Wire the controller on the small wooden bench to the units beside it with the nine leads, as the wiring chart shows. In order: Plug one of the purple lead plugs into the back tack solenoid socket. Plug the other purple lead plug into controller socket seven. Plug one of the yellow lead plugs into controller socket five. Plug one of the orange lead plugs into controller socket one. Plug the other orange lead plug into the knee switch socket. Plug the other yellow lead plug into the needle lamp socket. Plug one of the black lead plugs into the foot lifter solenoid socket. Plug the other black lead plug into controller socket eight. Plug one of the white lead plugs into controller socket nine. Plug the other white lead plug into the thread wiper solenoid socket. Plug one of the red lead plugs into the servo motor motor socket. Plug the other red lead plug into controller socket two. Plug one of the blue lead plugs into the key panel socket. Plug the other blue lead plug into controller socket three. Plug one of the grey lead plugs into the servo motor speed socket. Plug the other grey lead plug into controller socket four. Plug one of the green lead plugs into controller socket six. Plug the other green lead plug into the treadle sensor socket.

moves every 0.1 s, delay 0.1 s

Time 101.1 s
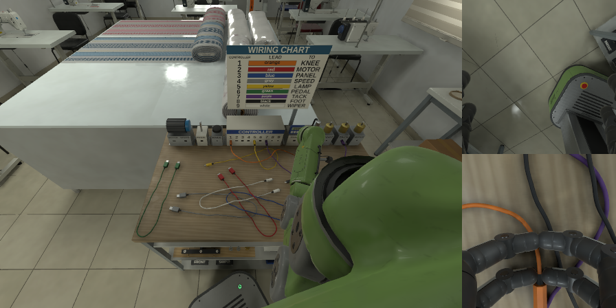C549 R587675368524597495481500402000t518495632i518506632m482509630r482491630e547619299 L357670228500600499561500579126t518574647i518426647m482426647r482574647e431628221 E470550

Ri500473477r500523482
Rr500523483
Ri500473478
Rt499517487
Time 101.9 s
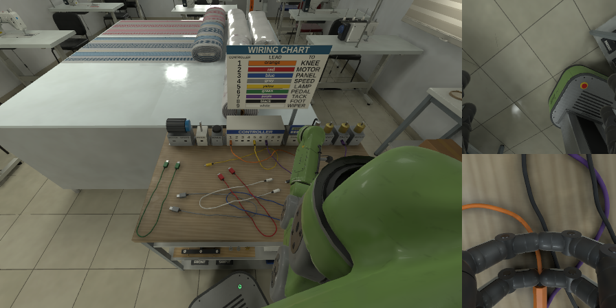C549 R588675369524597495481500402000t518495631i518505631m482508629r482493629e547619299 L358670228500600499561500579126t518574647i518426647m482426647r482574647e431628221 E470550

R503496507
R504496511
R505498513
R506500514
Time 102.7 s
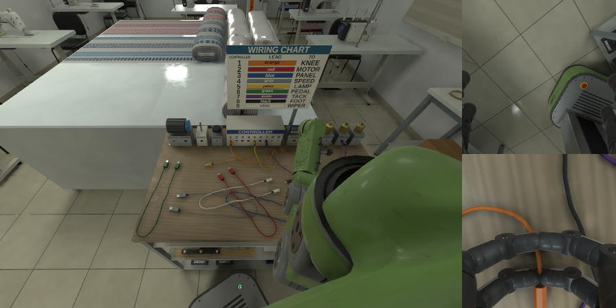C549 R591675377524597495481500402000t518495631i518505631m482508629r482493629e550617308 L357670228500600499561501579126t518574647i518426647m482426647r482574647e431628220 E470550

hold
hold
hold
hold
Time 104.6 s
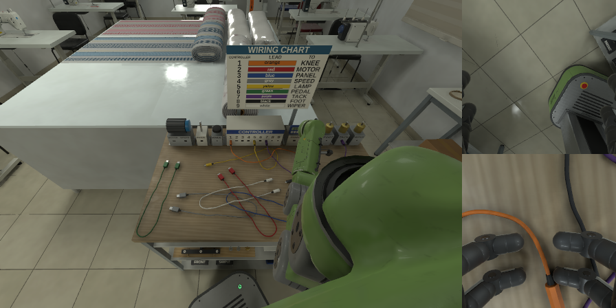C549 R591675378524597495481500402024t518480631i518520631m482520631r482480631e550617308 L358670228500600499561501579126t518574647i518426647m482426647r482574647e431628221 E470550

R500497499
R500495499
R500493500500500502500
R500490500501500506500
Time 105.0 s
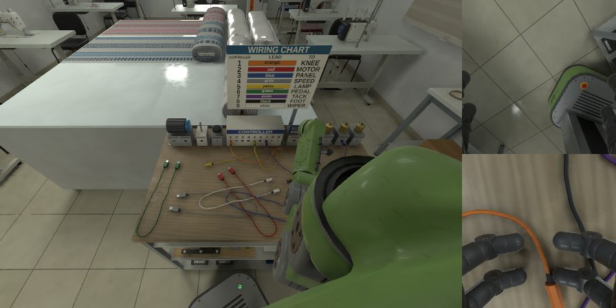C549 R591674377524597495481500402024t518480631i518520631m482520631r482480631e550617308 L357670228500600499561501579126t518574647i518426647m482426647r482574647e431628221 E470550

R501488499502500510500
R501488498503500513500
R501489499503500513500
R501491499502500510500
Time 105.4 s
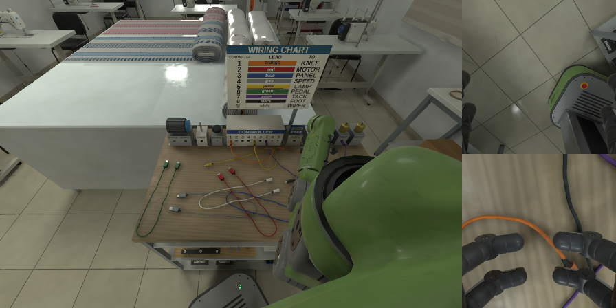C549 R590670378511599498481500402024t518480631i518520631m482520631r482480631e553614308 L358670228500600499561500579126t518574647i518426647m482426647r482574647e431628221 E470550

R500494499501500507500
hold
hold
hold
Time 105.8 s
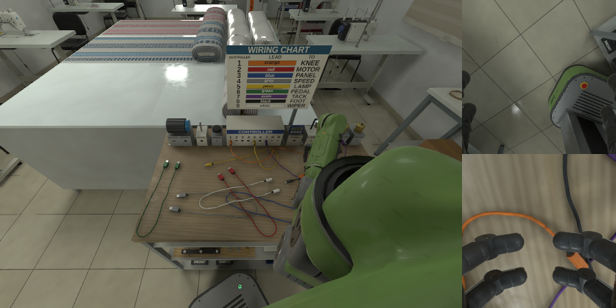C549 R590668378500600500481500402024t518480631i518520631m482520631r482480631e556612309 L357670228500600499561501579126t518574647i518426647m482426647r482574647e431628221 E470550

R499498499500500499500
R498498499500500498500
R496498500500500496500
R494497500499500496500
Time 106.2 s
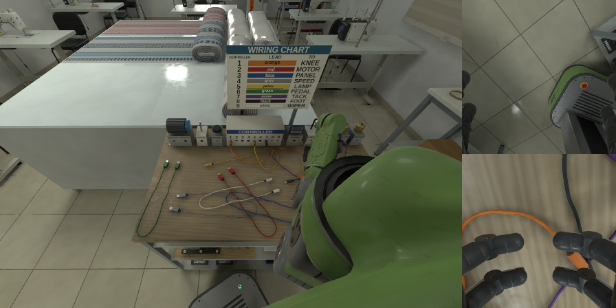C549 R590667378501600500481500402024t518480631i518520631m482520631r482480631e555612309 L357670228500600499561501579126t518574647i518426647m482426647r482574647e431628221 E470550

R494497500499500497500
R496498500499501497500
Re497497499
hold
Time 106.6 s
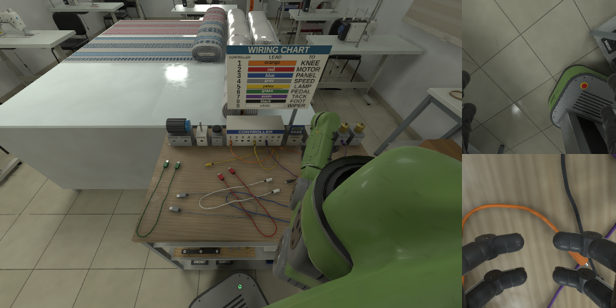C549 R588667378507600499481500402024t518480631i518520631m482520631r482480631e553612309 L358670228500600499561501579126t518574647i518426647m482426647r482574647e431628221 E470550

hold
R500499498500496500500
R500499496501491500500
R499500494501485500500
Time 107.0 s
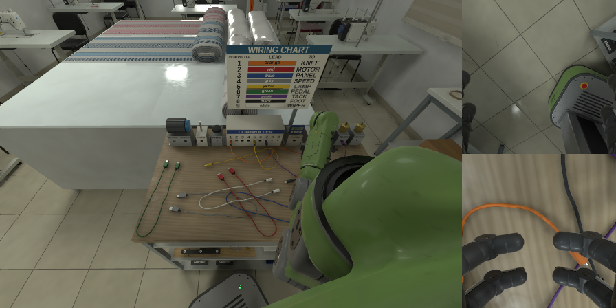C549 R588666378507600498483500401024t518480631i518520631m482520631r482480631e553612308 L357670228500600499561501579126t518574647i518426647m482426647r482574647e431628221 E470550

R499500492500479500500
R499499490500473500500
R499499489500470501500
R499500489500472501500
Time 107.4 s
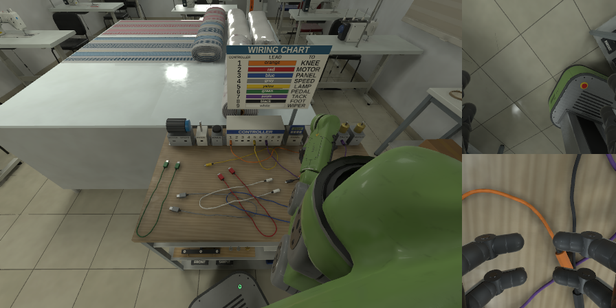C549 R587667375507600501514500401024t518480631i518520631m482520631r482480631e552612304 L358670228500600499561501579126t518574647i518426647m482426647r482574647e431628221 E470550

R499500491500476500500
R500499494500482500500
R500499496500489500500
R500500498500495500500
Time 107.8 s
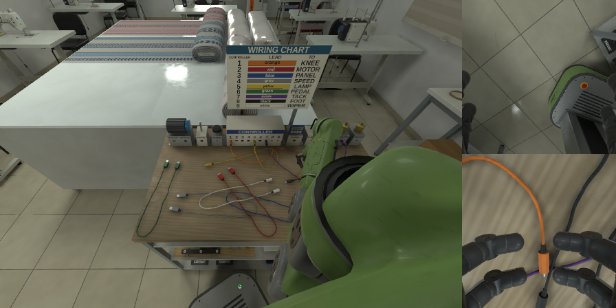C549 R587667372506600504548501413024t518480631i518520631m482520631r482480631e551612300 L357670228500600499561501579126t518574647i518426647m482426647r482574647e431628221 E470550

hold
hold
hold
R501503498499502501500
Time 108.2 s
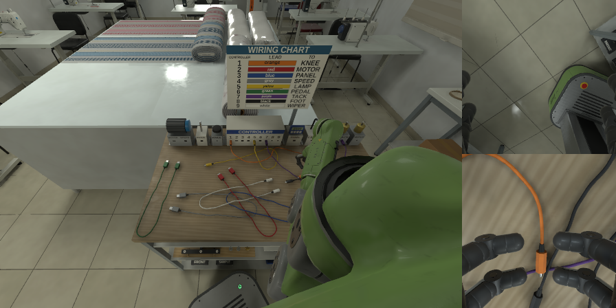C549 R587667371506600504552501415024t518480631i518520631m482520631r482480631e550612300 L357670228500600499561501579126t518574647i518426647m482426647r482574647e431628221 E470550

R502508498498503502500e503497503 Le500501500
R502513498498503503500
R502517498498503504500
R501517499499503503500
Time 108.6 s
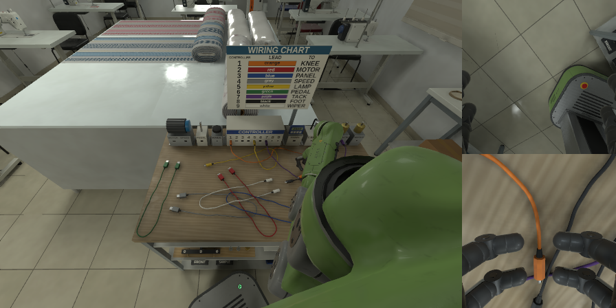C549 R587672371502600501549500413024t518480631i518520631m482520631r482480631e552612301 L357670228500600499561501579126t518574647i518426647m482426647r482574647e431629221 E470550

R501513499499502501500
R501508498
R500504498
Rm500500501
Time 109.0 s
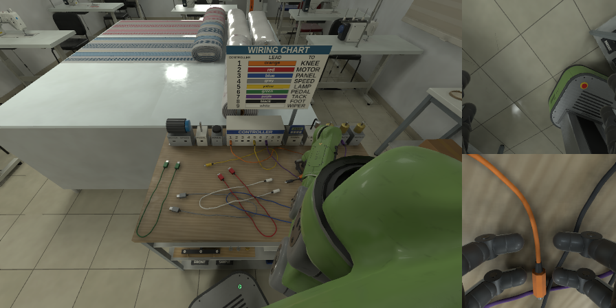C549 R587677371500600499547499412024t518480631i518520631m482520630r482480631e553614302 L357670228500600499561501579126t518574647i518426647m482426647r482574647e431629221 E470550

Rm500500501
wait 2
Rt500505500i500495500m500496501r500505500
hold
Ri500495500m500496501r500505500
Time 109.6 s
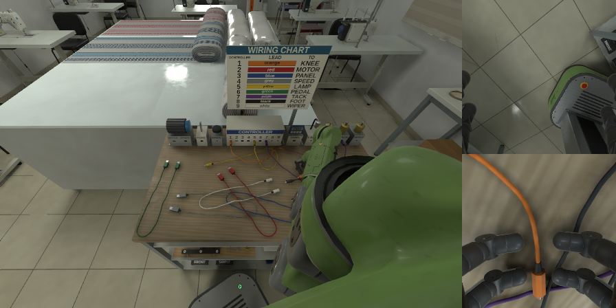C549 R587677371500600499547499412022t518481631i518519631m482519630r482481631e553614302 L357670228500600499561500579126t518574647i518426647m482426647r482574647e431629221 E470550

Rt500503500i500495500m500495501r500505500
Rt500503500i500495500r500505500
Ri500495500m500498501r500505500
Rt500503500i500495500m500501500r500502500
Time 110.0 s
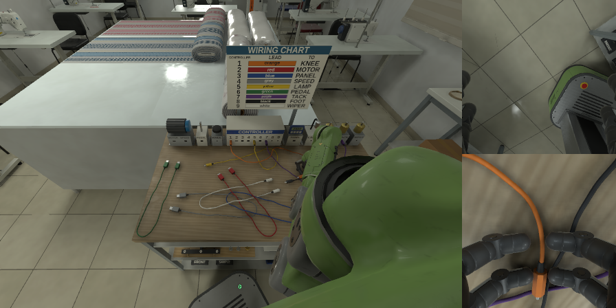C549 R587677371500600499547499412011t518486631i518513631m482515630r482487631e553614303 L357670228500600499561500579126t518574647i518426647m482426647r482574647e431629221 E470550

Rt500504500i500495500r500500499
Ri500494500r500499499
Rt500504500i500494500
R500501499t500504500i500494499m500501501
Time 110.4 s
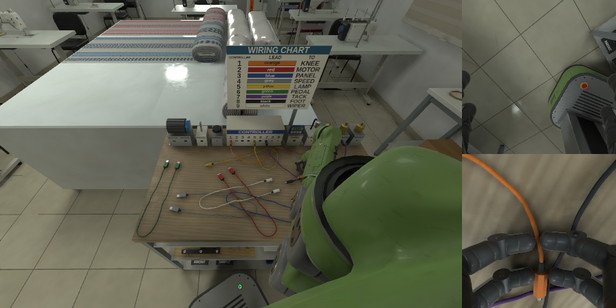C549 R587677371500600499547499412002t518490631i518508631m482516630r482488631e553614302 L357670228500600499561500579126t518574647i518426647m482426647r482574647e431629221 E470550

Rt500505499i500493499
Rt500505499i500498498
Rt500507494i500488492m500491496r500510495
Rt500513490i500479484m500482490r500519489
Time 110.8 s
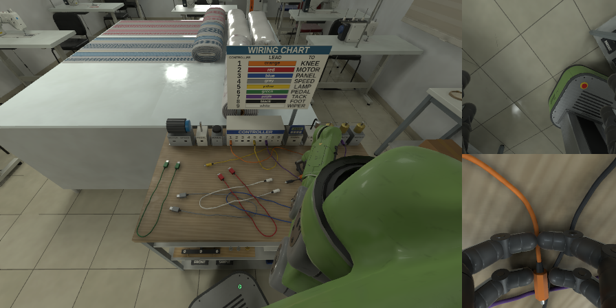C549 R587677371500600499547499412000t518492632i518506633m482516630r482487630e553614303 L357670228500600499561500579126t518574647i518426647m482426647r482574647e431629221 E470550

Rt500517485i500472477m500475484r500524483
Rm500477486
R500498499
R500495499r500522485
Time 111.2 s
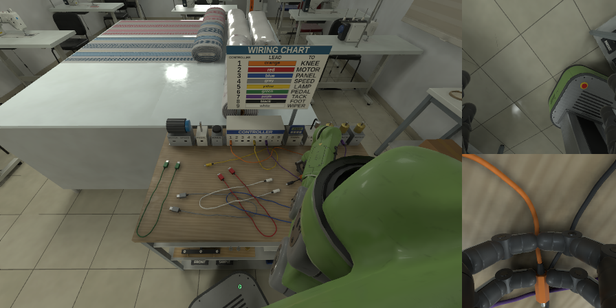C549 R587677371500600499547499412000t518493631i518505631m482513628r482490629e553614302 L357670228500600499561501579126t518574647i518426647m482426647r482574647e431629221 E470550

R500492499
R501488499
R501485499
R500483499
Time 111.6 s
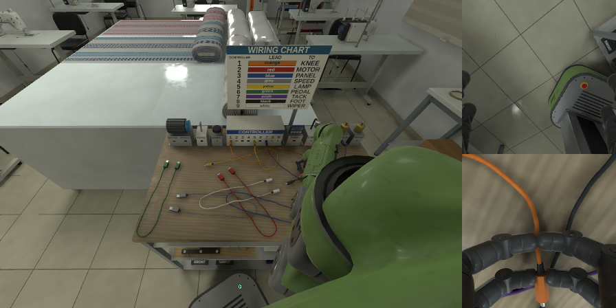C549 R587674371500600500547499412000t518493631i518505631m482513628r482490629e553613302 L357670228500600499561501579126t518574647i518426647m482426647r482574647e431629221 E470550

R500483499
R500486499500500501500
R501490499
R501494500
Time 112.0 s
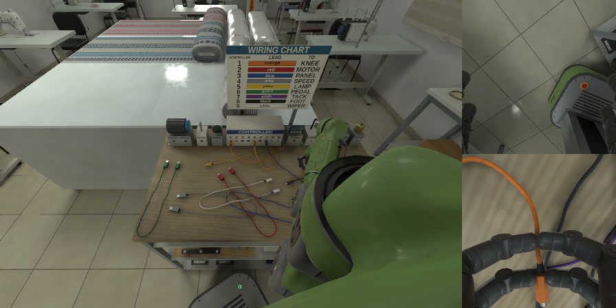C549 R587667371500600500547500412000t518493631i518505631m482513628r482490629e553610302 L357670228500600499561501579126t518574647i518426647m482426647r482574647e431629221 E470550

hold
hold
hold
R495498499500503500500
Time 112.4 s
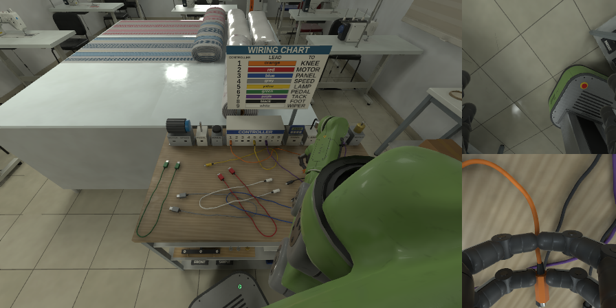C549 R587666371500600500547500412000t518493631i518505631m482513628r482490629e553609302 L357670228500600499561501579126t518574647i518426647m482426647r482574647e431629221 E470550

R490496500500508499500
R481495502501514499500
R472495504501519499500
R464495505500524498500
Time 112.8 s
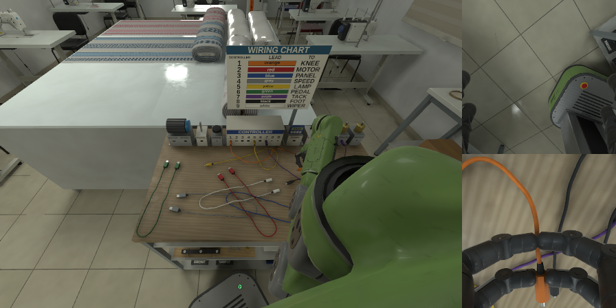C549 R581665372501600500533500405000t518493631i518505631m482513628r482490629e551610302 L357670228500600499561501579126t518574647i518426647m482426647r482574647e431629221 E470550

R458496506500527498500
R455497507500527499500
R455498507500526499500
R455499507500526499500
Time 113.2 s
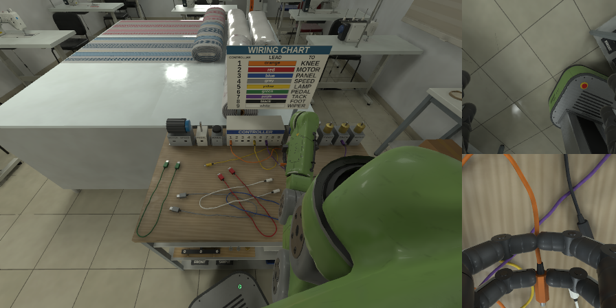C549 R563663375504600499493500400000t518493631i518505631m482513628r482490629e544613301 L358670228500600499561501579126t518574647i518426647m482426647r482574647e431629221 E470550

R455499507500526499500
R454499507500525499500
R454498507499525499500
R455498507499525499500
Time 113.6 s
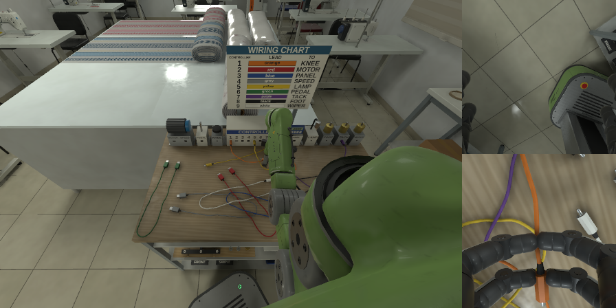C549 R542663378506600497456500410000t517493631i518505631m482513628r482490629e538615303 L358670228500600499561501579126t518574647i518426647m482426647r482574647e431629221 E470550

R455498508499525499500
R455499508499525499500t501517487
R455499508499525500500
R456499508499524500500
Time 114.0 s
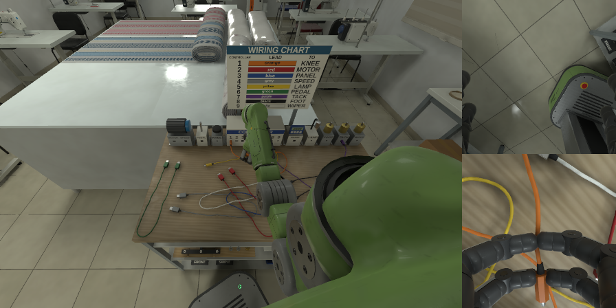C549 R522663382507600493425500434000t518493631i518505631m482513628r482490629e530615310 L358670228500600499561501579126t518574647i518426647m482426647r482574647e431629221 E470550

R456498508499524500500r500523485
R456498508499524500500
R456498508500524500500
R456498509500524500500i500473478
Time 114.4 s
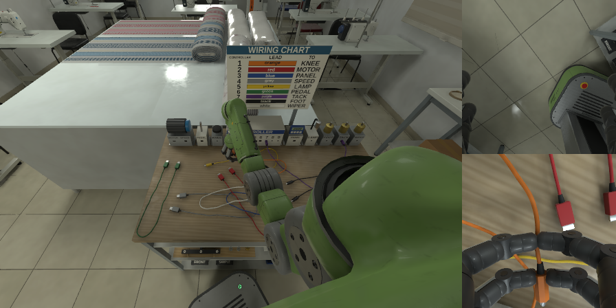C549 R502662385505599489406500465000t518493631i518505632m482513628r482490629e522613318 L358670228500600499561501579126t518574647i518426647m482426647r482574647e431629220 E470550

R458499510499523501500t501518486
R465502512499519501500r500523484
R473506514500515501500
R482510517500510501500
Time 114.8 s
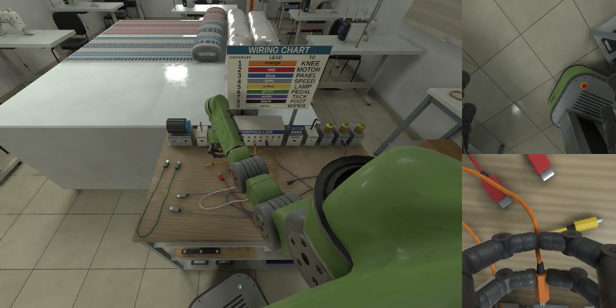C549 R485663390502599486400501496000t518493631i518505632m482513628r482490629e513611327 L358670228500600499561500579126t518574647i518426647m482426647r482574647e432629220 E470550

R492512518501505501500
R498510516
R501508513501501501500
R503504509
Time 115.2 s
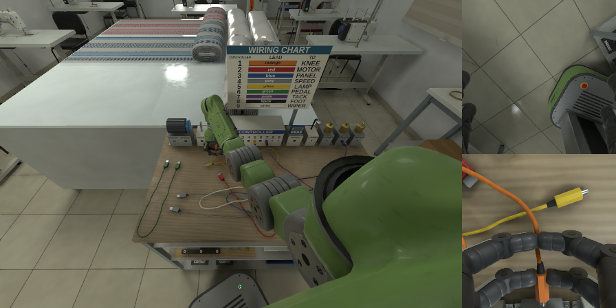C549 R480668397500599485400501503000t518493631i518505632m482513628r482490629e509606334 L358670228500600499561500579126t518574647i518426647m482426647r482574647e432629220 E470550

R503501505
hold
hold
hold
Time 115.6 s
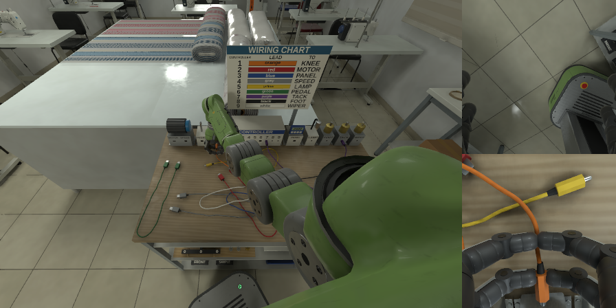C549 R481669399500599486400500504000t518493631i518505632m482513628r482490629e509603336 L358670228500600499561500579126t518574647i518426647m482426647r482574647e432629220 E470550

Ri500473477
hold
hold
R502499499
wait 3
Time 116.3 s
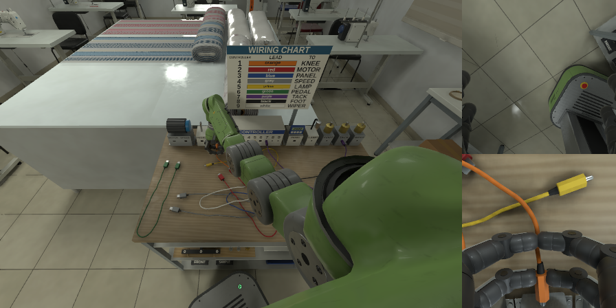C549 R481669399500599486400500504000t518493631i518505632m482513628r482490629e509603336 L358670228500600499561500579126t518574647i518426647m482426647r482574647e432629220 E470550

R501499500
R502499502
R502498504
R502499504501499501500
R501498505
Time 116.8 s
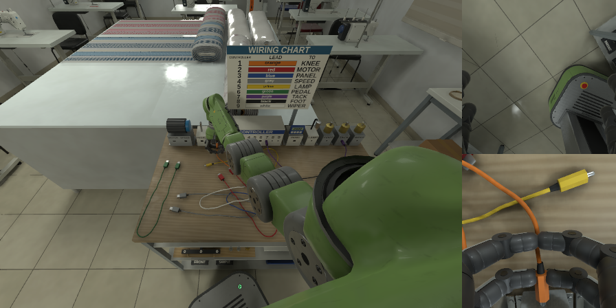C549 R481669401500599486400500504000t518493631i518505632m482513628r482490629e509601338 L358670228500600499561500579126t518574647i518426647m482426647r482574647e432629220 E470550

R501499505
R501498505501500500500
R501499504502500500500
R501499504505500500500
